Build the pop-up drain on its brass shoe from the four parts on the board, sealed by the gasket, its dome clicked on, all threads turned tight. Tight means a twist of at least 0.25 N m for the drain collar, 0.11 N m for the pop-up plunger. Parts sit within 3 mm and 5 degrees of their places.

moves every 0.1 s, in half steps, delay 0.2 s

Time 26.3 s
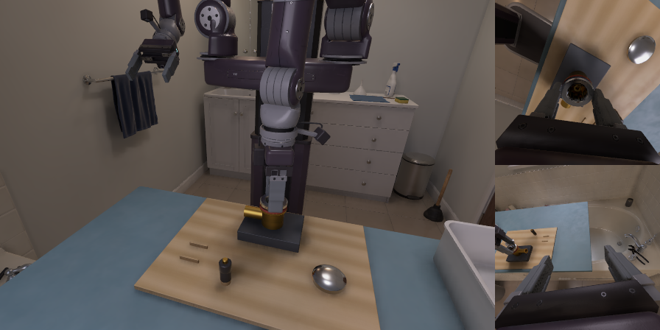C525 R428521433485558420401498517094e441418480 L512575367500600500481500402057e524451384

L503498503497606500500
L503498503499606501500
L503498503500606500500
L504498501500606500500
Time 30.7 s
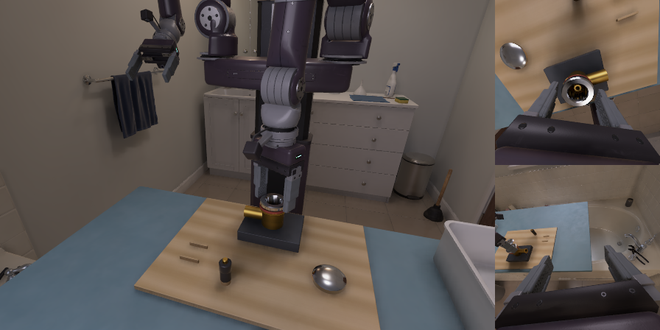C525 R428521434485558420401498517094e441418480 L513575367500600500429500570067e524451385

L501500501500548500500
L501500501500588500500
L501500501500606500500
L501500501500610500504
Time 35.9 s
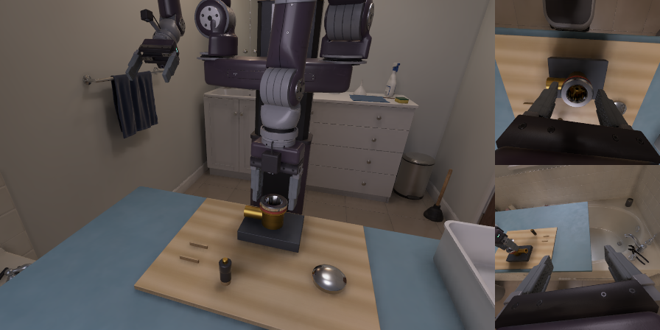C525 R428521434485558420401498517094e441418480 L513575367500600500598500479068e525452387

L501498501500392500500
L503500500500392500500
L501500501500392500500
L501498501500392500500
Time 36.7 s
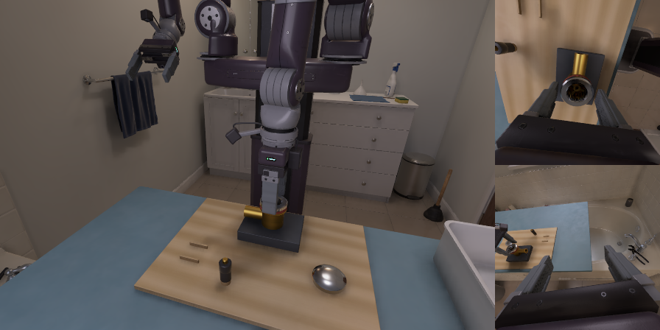C525 R428521434485558420401498517094e441418480 L513575367500600500513500599068e525452387

L503500500500392500500
L501500501500398500500
L501498501500436500500
L501498501500478500482
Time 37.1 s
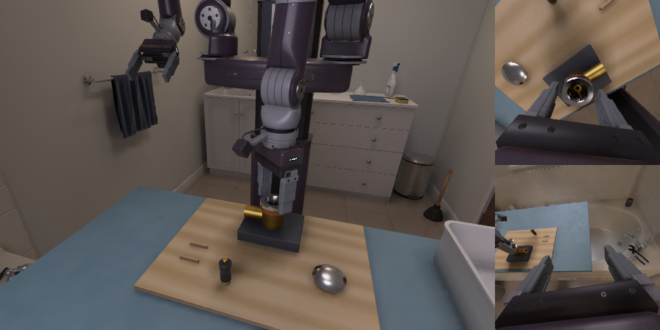C525 R428521434485558420401498517094e441418480 L513576367500600500444500583068e525452387

hold
L501498501499510501500
L501498501499548501500
L501498501499588499500
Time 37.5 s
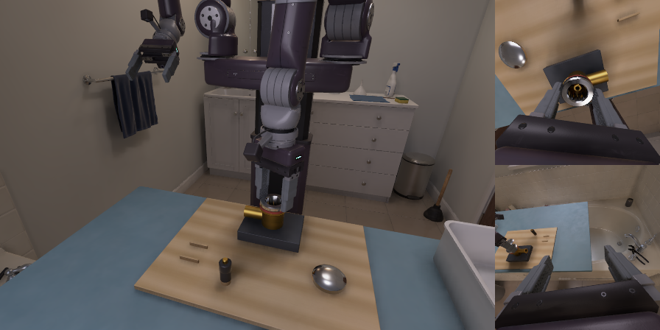C525 R428521434485558420401498517094e441418480 L513576367499600500431500573057e525452387

L501498501499606499500
L501498501500610500504
L501498501500610500500
L503498503500608500500
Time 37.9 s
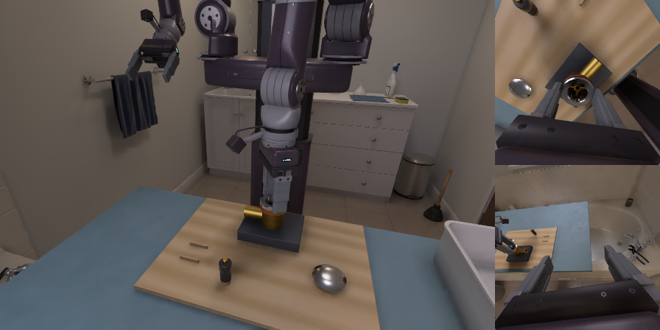C525 R428521433485558420401498517094e441418480 L513576367500600500499500600057e525452387

L502498504500608500500
Re501500499 L502498504500610500500e496498496
L502498504500610500500
L502498504500608500500
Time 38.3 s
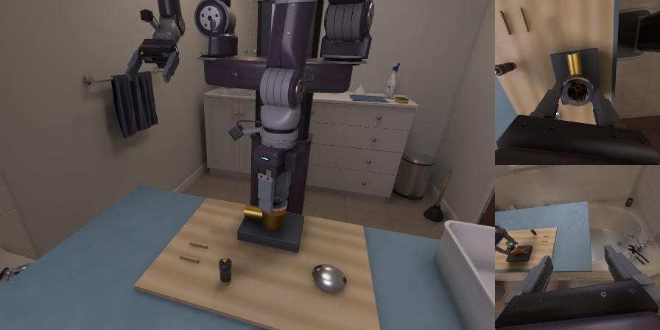C525 R428521433485558420401498517094e442418480 L513576367500600500573500568057e525452386

L502498504500608500500
L503498506500610500500
L504498504500610500500
L504498504500608500500
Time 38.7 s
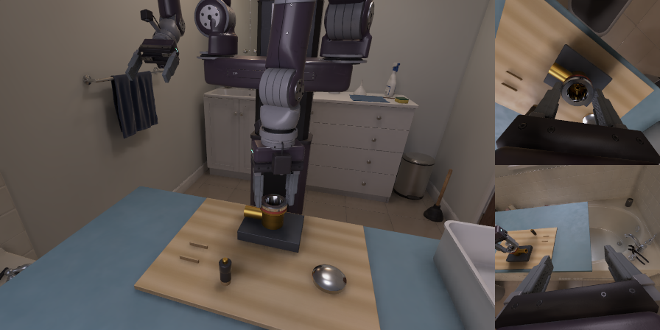C525 R428521433485558420401498517094e441418480 L512576367500600500600500493057e525452386

L504498504501608499500
L504498504501608499500
L504498504499608499500
L504498504499610499500
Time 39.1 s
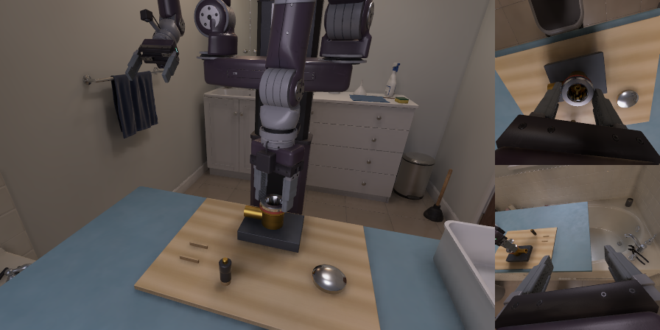C525 R428521434485558420401498517094e442418480 L512576367500600500562500422057e525453386

L504500504499610499500
L506500503500608500500
L506500503500608500500
L504500501499608499500
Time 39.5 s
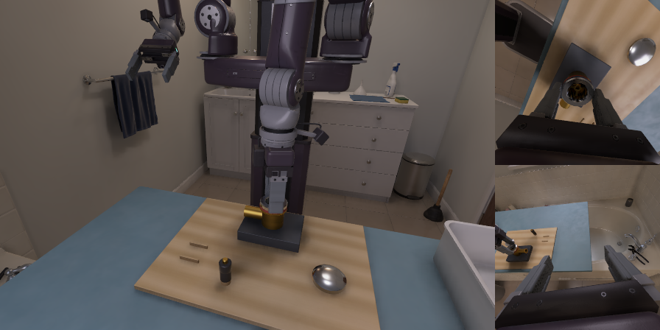C525 R428521434485558420401498517094e442418480 L512576367500600500484500401057e525452387

L504500501499610499500
L504500501499610499500
L504500501499608499500
L504500501500608500500
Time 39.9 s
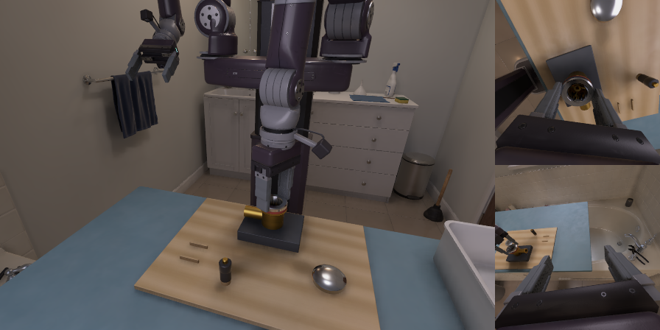C525 R428521434485558420401498516094e441418480 L512576367500600500422500437057e525453387

L504500501500608500500
L504500501499600499500
L504500501499564499500
hold
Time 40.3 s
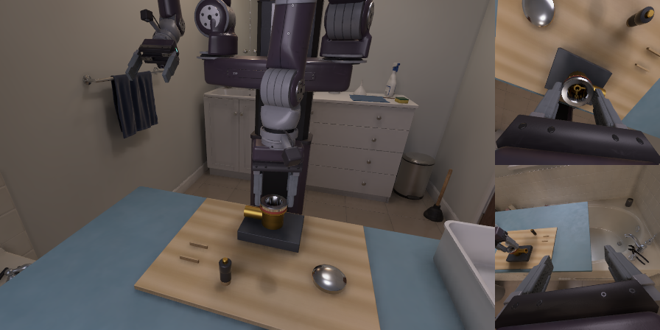C525 R428521434485558420401498517094e441418480 L513576367500600500402500522057e525453387

hold
hold
L503498503500498500511
L503498503500490500500
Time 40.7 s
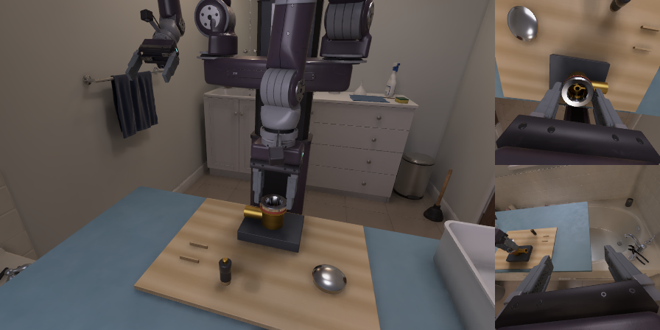C525 R428521434485558420401498517094e442418480 L513576367500600500405500532057e525453387

L503498500500452500500
L503500500500412500500
L501500501500396500500
L501498501500392500500
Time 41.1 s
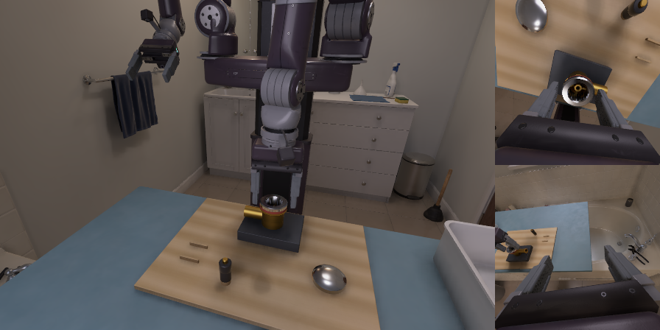C525 R428521434485558420401498517094e442418480 L513576367500600500400500497068e525453387

L501498501500390500500
L501498501501390501500
L501498501501392501500
L503498500500392500500
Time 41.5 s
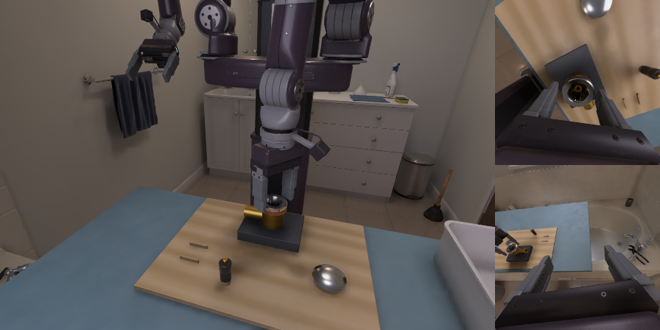C525 R428521434485558420401498517094e442418480 L513576367500600500435500424068e525453387

L501498501500392500500
L501498501500390500500
L501498501500390500500
L501498501500392500500
